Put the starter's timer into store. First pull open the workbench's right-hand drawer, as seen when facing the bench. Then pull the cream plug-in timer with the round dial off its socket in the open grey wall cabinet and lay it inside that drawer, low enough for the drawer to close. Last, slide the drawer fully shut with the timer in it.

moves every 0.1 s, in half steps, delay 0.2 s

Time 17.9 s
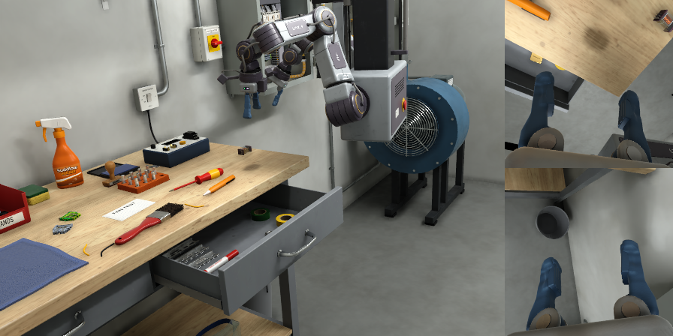C519 R505594718439578509429440537066e580544748 L494584610494599512534490594072e549526630

R536456615527516531500
R536456615527516531500
R536456613526516533500
R536456613526516533500
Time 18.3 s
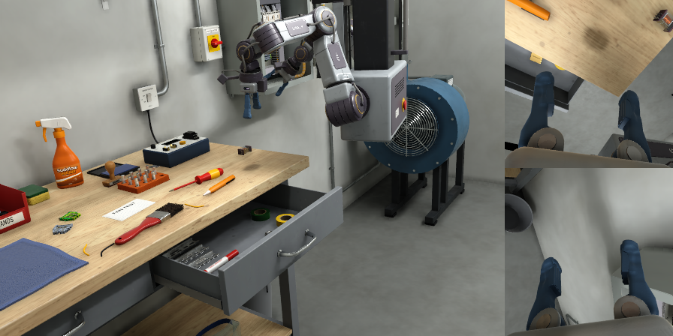C519 R511587738427563527445423532066e594544756 L494584611494599512534490594072e549526630

R536456613526516533500
R538456615527516531500
R538456615526516533500e568580538
R538456615526518533500e570592536
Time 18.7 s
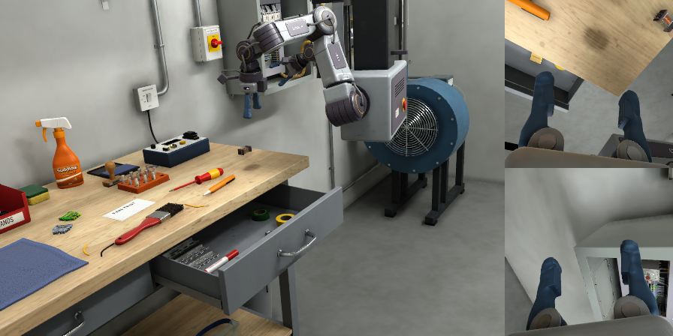C519 R518579758419542542465409523066e608550763 L494584611494599512534490594072e549526630

R538456613526518533500
R536458609525516531500
R535460602523516529500
R529470582519512524500
